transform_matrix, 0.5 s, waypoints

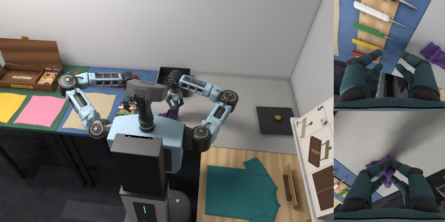R 428 -70 111, 1 0 -100, -58 -82 0, 0, tips 18 -6 132, 19 10 132, -19 5 129, -19 -13 129. L 386 176 111, 0 0 -100, 35 -94 0, 30, tips 19 23 131, 19 -23 131, -19 -23 131, -19 23 131. Base. Camera -669 -230 1279, 66 13 -74, 15 -99 -3
right matrix: 0.818 -0.575 0.006 0.428 -0.575 -0.818 0.000 -0.070 0.005 -0.003 -1.000 0.111; gripper: 0.000; thumb: 0.018 -0.006 0.132; index: 0.019 0.010 0.132; middle: -0.019 0.005 0.129; ring: -0.019 -0.013 0.129
left matrix: 0.935 0.353 -0.002 0.386 0.353 -0.935 -0.004 0.176 -0.003 0.003 -1.000 0.111; gripper: 0.030; thumb: 0.019 0.023 0.131; index: 0.019 -0.023 0.131; middle: -0.019 -0.023 0.131; ring: -0.019 0.023 0.131
base: 0.000 0.000 0.000

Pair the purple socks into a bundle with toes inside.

right matrix: 0.818 -0.575 -0.001 0.391 -0.575 -0.818 -0.002 -0.123 0.001 0.002 -1.000 0.047; thumb: 0.018 0.026 0.109; index: 0.019 -0.034 0.095; middle: -0.019 -0.029 0.100; ring: -0.019 0.024 0.103
left matrix: 0.935 0.353 -0.002 0.386 0.353 -0.935 -0.003 0.176 -0.003 0.003 -1.000 0.111; ring: -0.019 0.024 0.131
